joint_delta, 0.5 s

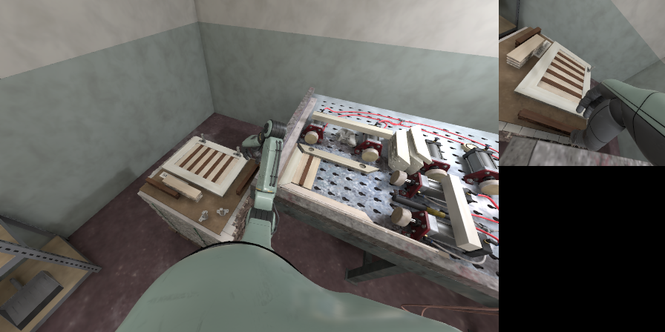R joints 27 33 96 27 -105 -46, 656 -185 911, -2 -9 -100, 85 52 -6, 38, tips 19 28 148, 31 85 150, 8 85 150, -13 49 80. Torso joints 565. Base. Head -15 50. Camera 104 -20 1541, 62 -17 -77, -26 -97 0

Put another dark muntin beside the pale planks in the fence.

R490518462562479406499t500500500i500500500m500500500r500500500 B500500500
